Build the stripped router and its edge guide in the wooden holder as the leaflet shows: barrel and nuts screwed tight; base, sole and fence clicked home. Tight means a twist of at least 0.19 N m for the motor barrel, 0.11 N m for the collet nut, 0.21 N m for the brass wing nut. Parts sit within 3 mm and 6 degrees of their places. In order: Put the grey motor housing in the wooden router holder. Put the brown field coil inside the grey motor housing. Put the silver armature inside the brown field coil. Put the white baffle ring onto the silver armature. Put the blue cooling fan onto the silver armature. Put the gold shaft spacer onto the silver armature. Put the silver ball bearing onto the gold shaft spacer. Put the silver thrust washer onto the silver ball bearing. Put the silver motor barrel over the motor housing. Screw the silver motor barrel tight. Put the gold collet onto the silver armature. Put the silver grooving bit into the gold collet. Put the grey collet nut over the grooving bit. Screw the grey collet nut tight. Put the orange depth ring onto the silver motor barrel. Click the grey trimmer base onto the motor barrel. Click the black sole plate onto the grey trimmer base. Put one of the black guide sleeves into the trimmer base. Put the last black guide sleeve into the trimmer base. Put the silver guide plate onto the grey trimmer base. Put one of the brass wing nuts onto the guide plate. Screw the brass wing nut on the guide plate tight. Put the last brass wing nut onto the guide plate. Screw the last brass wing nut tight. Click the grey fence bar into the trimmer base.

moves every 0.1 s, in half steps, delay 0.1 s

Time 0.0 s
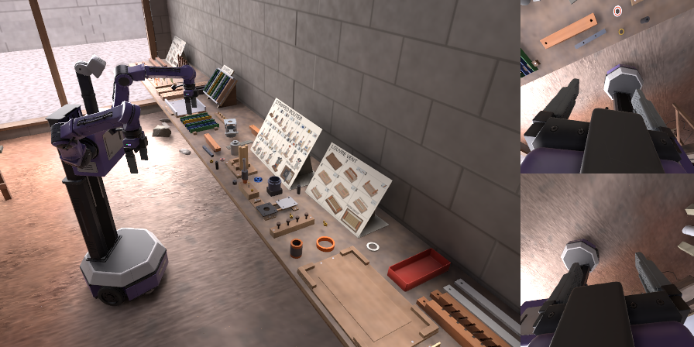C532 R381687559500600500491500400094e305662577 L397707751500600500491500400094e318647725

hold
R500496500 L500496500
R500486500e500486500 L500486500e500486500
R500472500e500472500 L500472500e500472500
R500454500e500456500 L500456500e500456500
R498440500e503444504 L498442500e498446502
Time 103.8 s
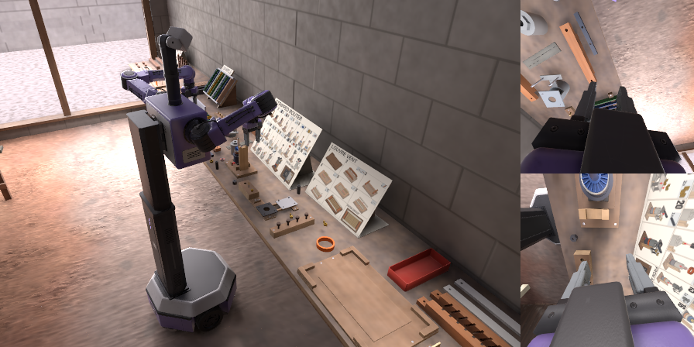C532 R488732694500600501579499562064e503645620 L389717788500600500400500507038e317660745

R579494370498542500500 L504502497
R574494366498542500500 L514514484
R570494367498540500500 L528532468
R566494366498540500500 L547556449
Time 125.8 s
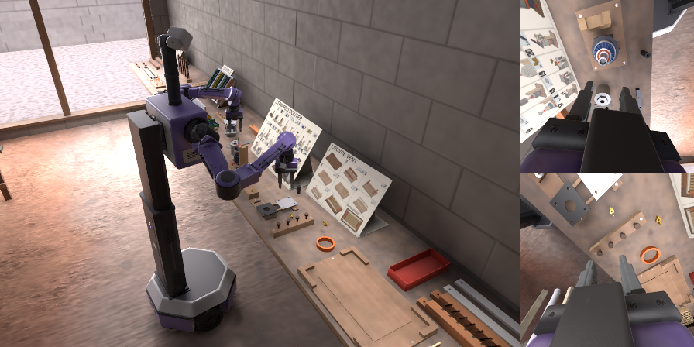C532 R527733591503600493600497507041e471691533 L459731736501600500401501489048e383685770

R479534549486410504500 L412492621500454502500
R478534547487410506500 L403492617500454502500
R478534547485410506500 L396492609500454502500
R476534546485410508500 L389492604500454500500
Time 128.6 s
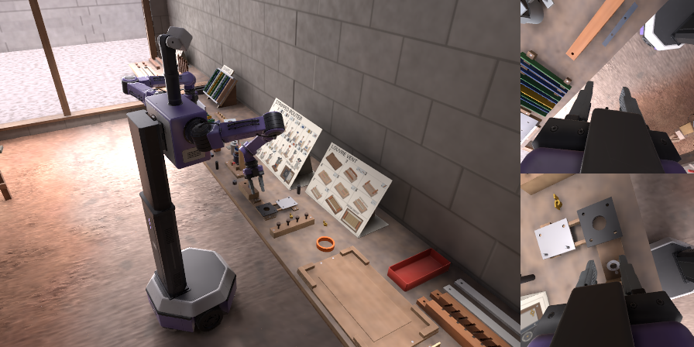C532 R495770633523588458408505460041e512663605 L390726787500600500452500412048e316666746

hold
hold
hold
hold
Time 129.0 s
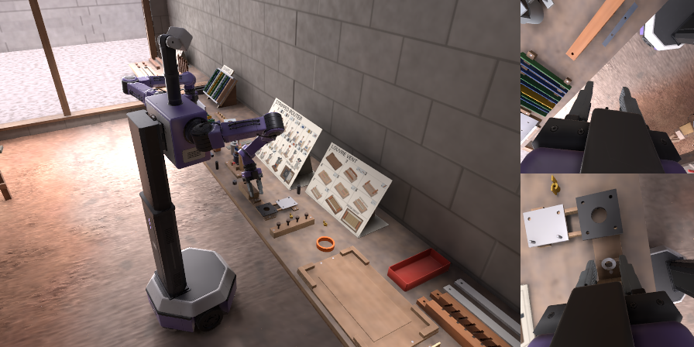C532 R494775634524587457412500452041e512666609 L390726787500600500452500412048e316666746

R500514500498500500500
R500530500496500501500
R500540500
R500540500
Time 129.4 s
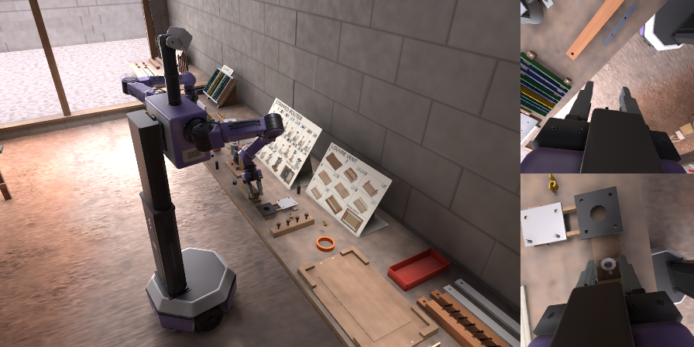C532 R493777634523587456412499452041e512667610 L390726787500600500452500412048e316666746

R500530500
hold
hold
hold
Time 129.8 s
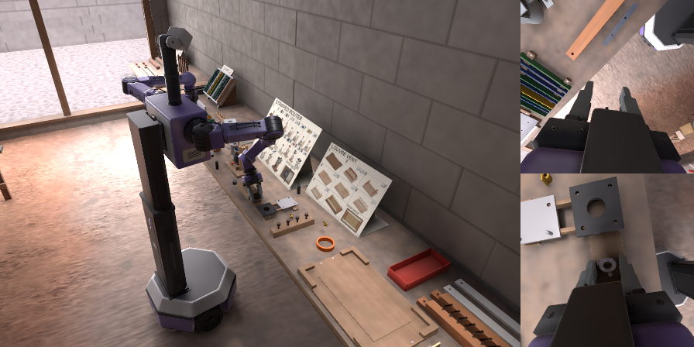C532 R494782634523586455412499452041e512671612 L390726787500600500452500412048e316666746

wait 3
R500502500
hold
R500504500
hold
R500504500
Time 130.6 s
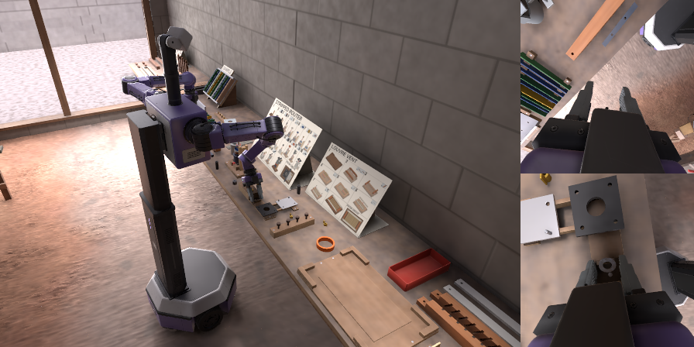C532 R493782634523586456412499452041e512671613 L390726787500600500452500412048e316666746

hold
R500500500
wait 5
R500500500500500500460
hold
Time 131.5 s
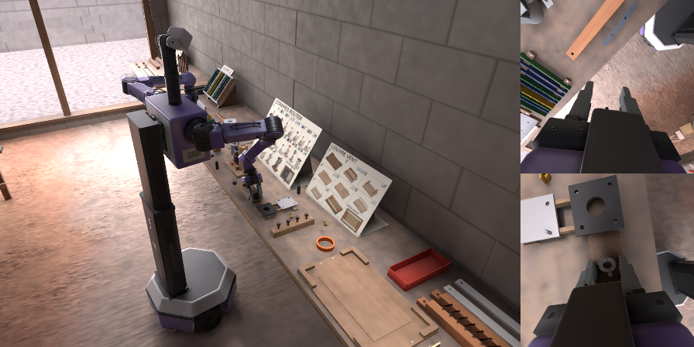C532 R493782634523587456412499452041e512671613 L390726787500600500452500412048e316666746

hold
hold
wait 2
R500480500
R500458500500498502500
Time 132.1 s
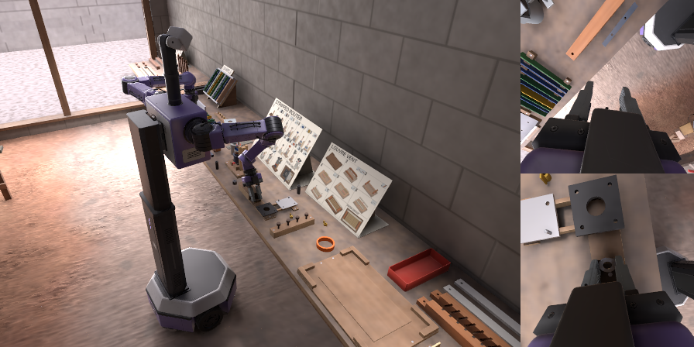C532 R493782634523586456412499452029e512671613 L390726787500600500452500412048e316666746

R500436500501490508500
R500428498502478514500
R502442498504460526500
R501462496505444534500
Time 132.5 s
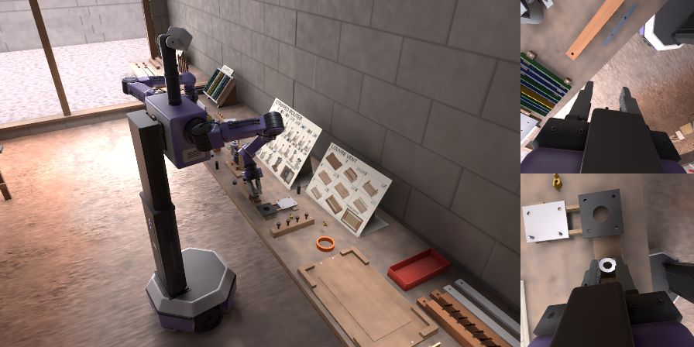C532 R493773634522588458416496446029e512665609 L390726787500600500452500412048e316666746

R501480496506434540500
R501490496508428539500
R501494496510426539500
R499496496511424537500
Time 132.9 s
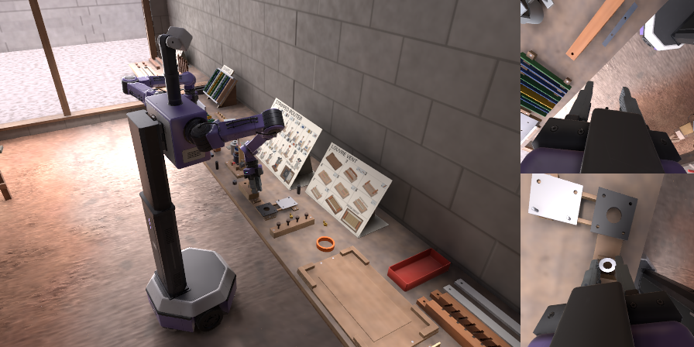C532 R494769633517593468442483420029e512658600 L390726787500600500452500412048e316666746

R499498496513422533500
R500498498514422530500
R502500498516420528500
R502500498518420526500
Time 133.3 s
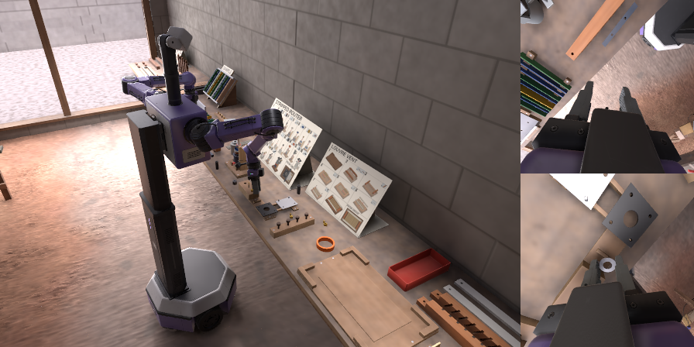C532 R494769633510598481484483403029e511654591 L390726787500600500452500412048e316666746

R501502496519420522500
R501506496519422520500e489496447
R500526498516432516500
R500546498514444512500
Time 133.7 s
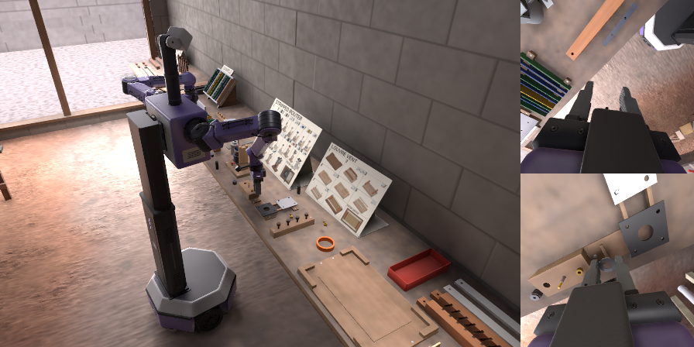C532 R494769632503600494528494404029e509652583 L390726787500600500452500412048e316666746

R500560500509464507500
R500560500
R500544500
R500524498502498500500
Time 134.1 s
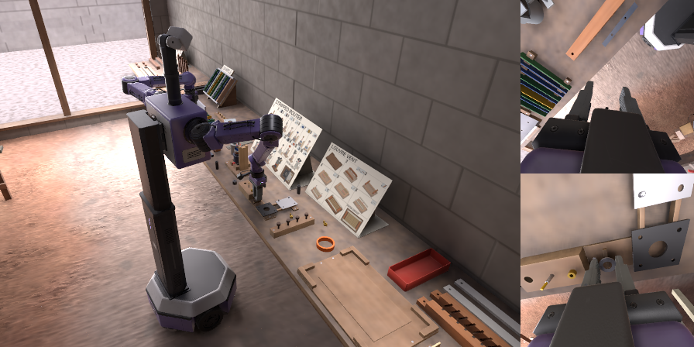C532 R494778632500600499547499412029e510657582 L390726787500600500452500412048e316666746

R500508500
hold
hold
R500500500
hold
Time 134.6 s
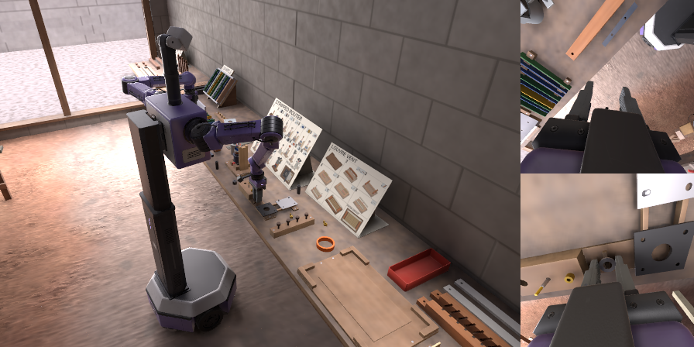C532 R494780632500600500547500412029e511659583 L390726787500600500452500412048e316666746

R500504500
R500508498
R500510500
R500510500
hold
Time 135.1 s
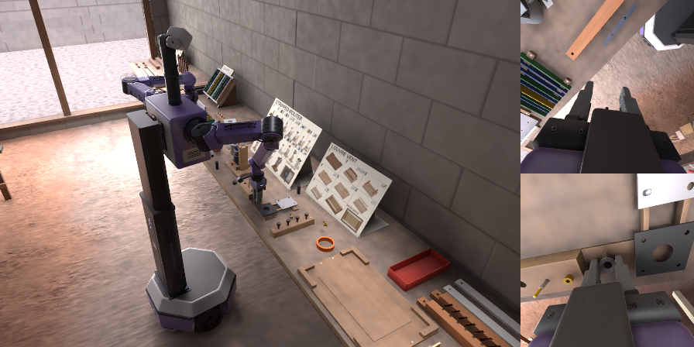C532 R494781632500600500547500412029e511660584 L390726787500600500452500412048e316666746

R500506500
R500504500
R500504500
hold
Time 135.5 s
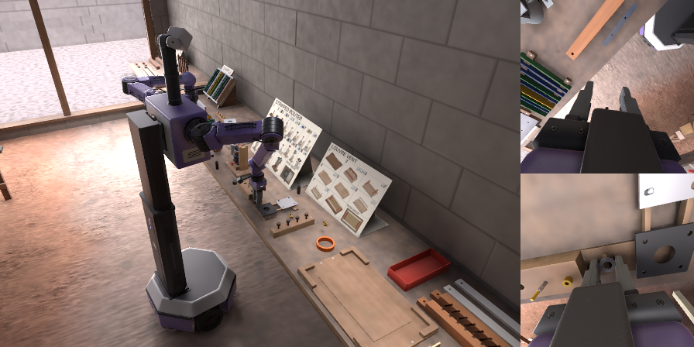C532 R494782632500600500547500412029e511660584 L390726787500600500452500412048e316666746

hold
R500500500
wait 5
R500500500500500500510
R500500500500500500508
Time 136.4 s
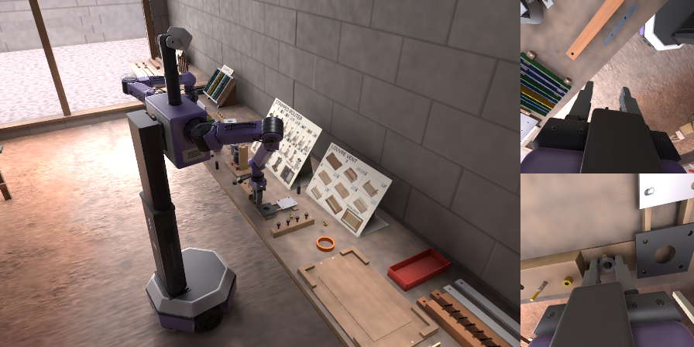C532 R494782632500600500547500412029e511660584 L390726787500600500452500412048e316666746

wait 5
R500502500
hold
hold
R500502500
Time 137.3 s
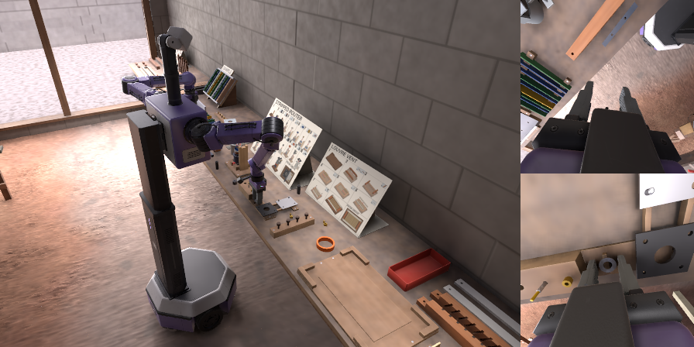C532 R494782632500600500547500412037e511661584 L390726787500600500452500412048e316666746

hold
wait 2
R500500500500500500463
hold
hold
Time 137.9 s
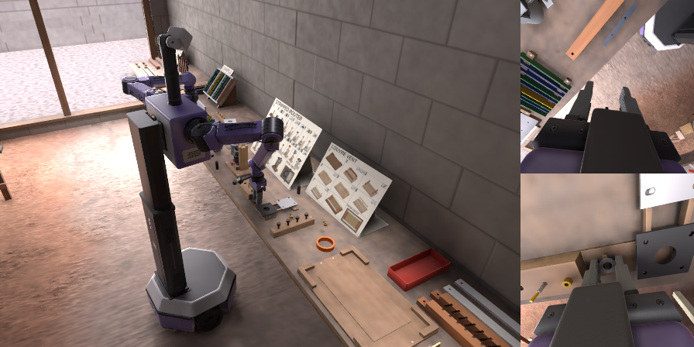C532 R494783632500600500547500412029e511661585 L390726787500600500452500412048e316666746

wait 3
R500478500
R499454506
R500428528502500498500
R498414555501500496500
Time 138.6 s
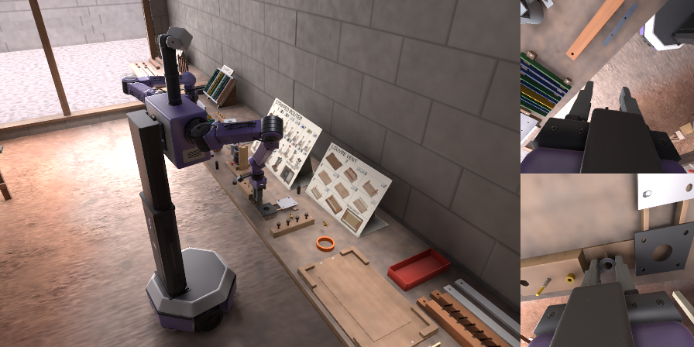C532 R494779633500600500547500412029e511659584 L390726787500600500452500412048e316666746

R498410587503500494500
R497414611503500494500
R494420628503500494500
R490424633505500493500
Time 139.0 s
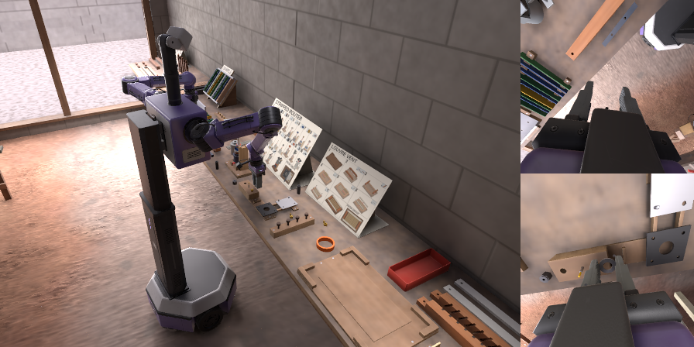C532 R494765646504600502547500412029e509650588 L390726787500600500452500412048e316666746

R485426635505500491500
R478428634507500491500
R473428635507500491500
R466430634507498493500
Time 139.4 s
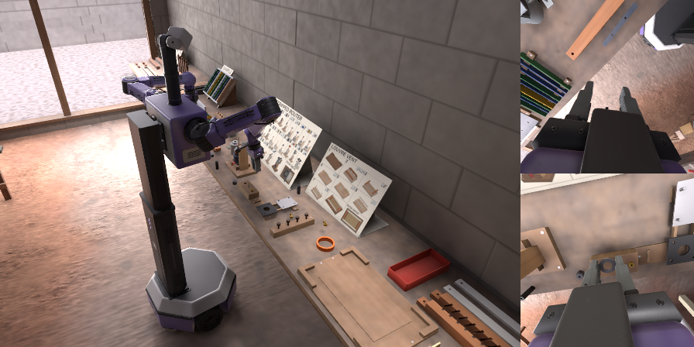C532 R492753667508600504547499412029e507645602 L390726787500600500452500412048e317666746

R462430633505498493500
R458432631505498493500
R452434632505500493500
R446440631507500491500
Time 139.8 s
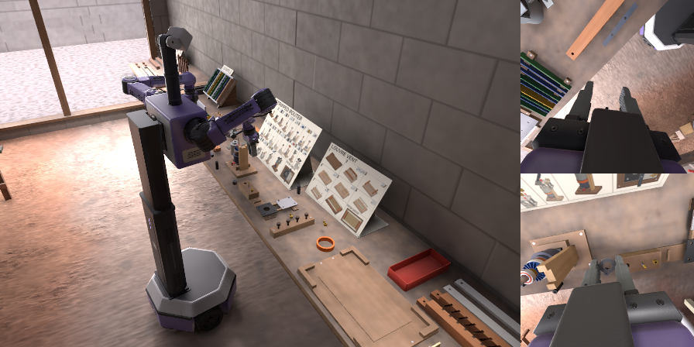C532 R486742688512599506547499412029e503642617 L390726787500600500452500412048e317666746

R438448632507500491500
R433458631507500491500
R429466629507500493500
R432474621505500493500
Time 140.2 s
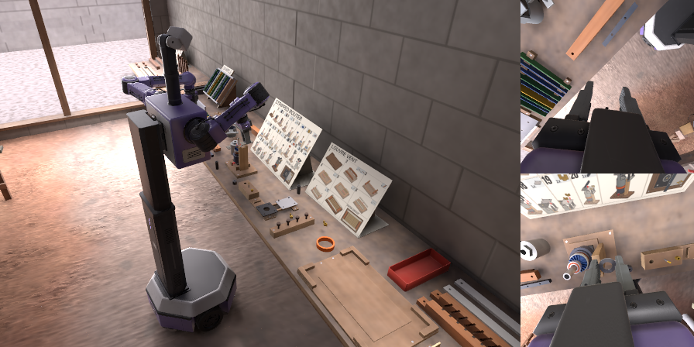C532 R477734709517598509547499412029e495641633 L390726787500600500452500412048e317666746

R447494594505500495500
R462512562
R480518533504498497500
hold
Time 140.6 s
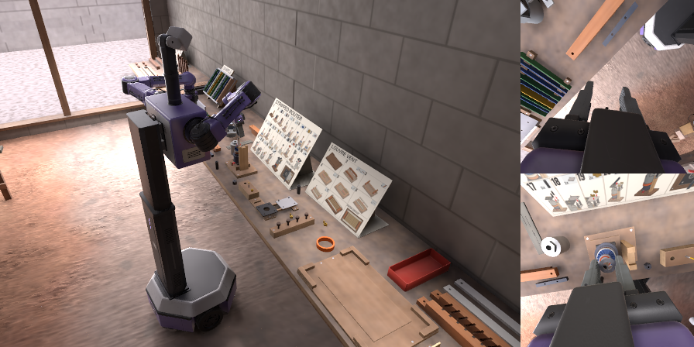C532 R469733724520597510547500412029e486644646 L389727788500600500452500412048e316666746

hold
hold
hold
R491504495
R485508492
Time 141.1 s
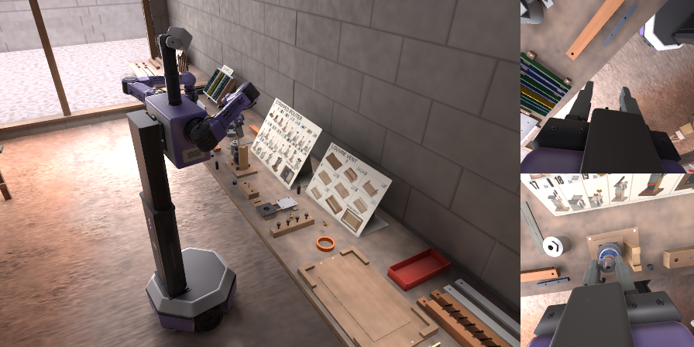C532 R468734725520597511548500412029e484646648 L390726787500600500452500412048e316666746

R481512491
R482512490
R487512494
R494510497
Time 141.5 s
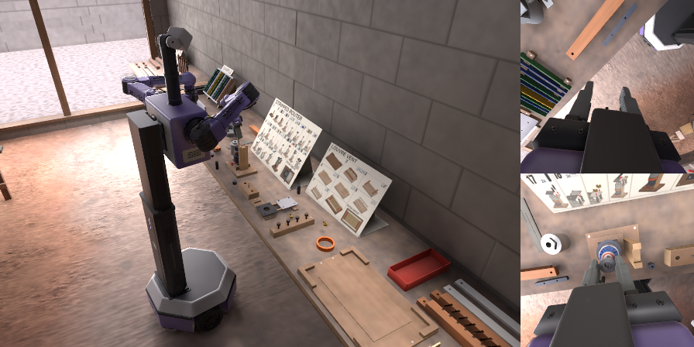C532 R466736724520597511548500412029e484646648 L390726787500600500452500412048e316666746

R498508498
R500506500
R502504500
R504502501498500502500
